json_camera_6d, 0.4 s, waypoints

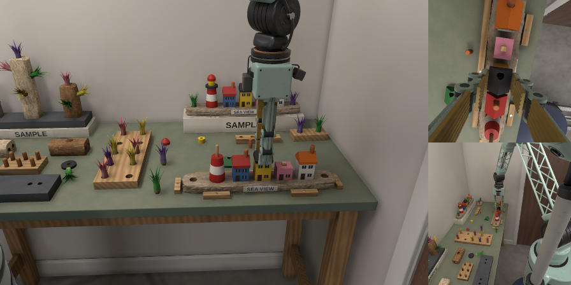R 129 22 899, 0 89 46, 4 46 -89, 43. Base. Camera 544, -1 -89 -46
{"arm": {"position": [0.129, 0.022, 0.899], "rotation": [0.999, -0.024, 0.038, 0.045, 0.463, -0.885], "gripper": 0.043}, "base": [0.000, 0.000, 0.000]}

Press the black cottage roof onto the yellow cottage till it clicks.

{"arm": {"position": [0.129, 0.030, 0.903], "rotation": [0.999, -0.023, 0.038, 0.045, 0.462, -0.886], "gripper": 0.033}, "base": [0.000, 0.000, 0.000]}
